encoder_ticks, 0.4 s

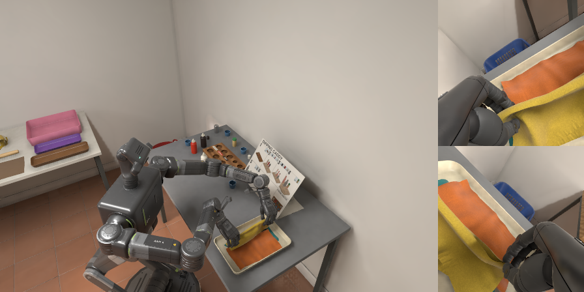R joints 88 -1 -99 93 50 -101 125, 459 71 74, 6 3 -100, 87 -50 4, 0, tips 16 45 121, 21 59 124, 4 58 124, -13 56 121, -28 57 109. L joints 65 39 -54 67 91 -66 -30, 598 223 70, -10 -15 -98, -68 73 -4, 0, tips 15 -43 122, 21 -56 126, 3 -54 124, -13 -49 122, -28 -51 109. Torso joints 269. Base. Camera 630 -785 1281, -21 79 -58, 97 24 -2
3050,2036,918,3106,2620,893,3472,0,16,45,121,21,59,124,4,58,124,-13,56,121,-28,57,109,2788,2494,1436,2807,3079,1296,1712,0,15,-43,122,21,-56,126,3,-54,124,-13,-49,122,-28,-51,109,269,0,0,2048

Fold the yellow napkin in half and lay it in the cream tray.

3031,2088,906,3090,2598,954,3435,0,16,52,118,20,53,122,5,57,124,-13,57,121,-28,57,109,2816,2415,1416,2703,3052,1297,1690,0,17,-55,118,20,-45,122,4,-50,123,-13,-49,122,-28,-51,109,269,0,0,2048
